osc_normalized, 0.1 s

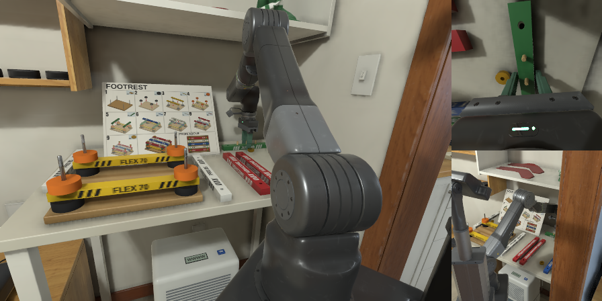R 471 -510 15, 0 0 -100, 82 -57 -1, 38. Base. Camera 12 324 286, 54 -79 -30, -82 -58 4

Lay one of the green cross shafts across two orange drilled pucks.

[0.000, 0.000, 0.000, 0.000, 0.000, 0.000, 0.98, 0.000, 0.000, 0.000]
